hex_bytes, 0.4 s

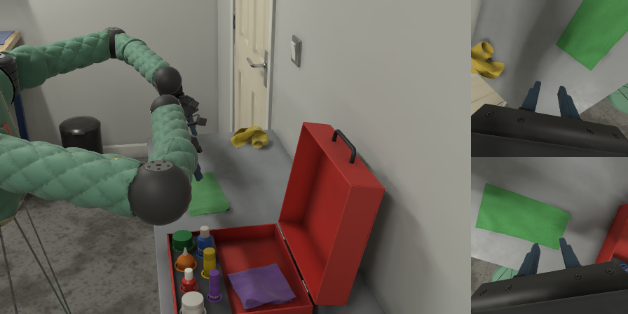R -116 724 1340, 31 95 4, 69 -20 -69, 39. L -149 717 1598, 27 95 16, -76 31 -57, 35. Base. Camera 831, 0 45 90, 100 -1 0

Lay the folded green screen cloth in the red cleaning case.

94475D8118A7683AA186B7B35EB81B6857805A6956800800800
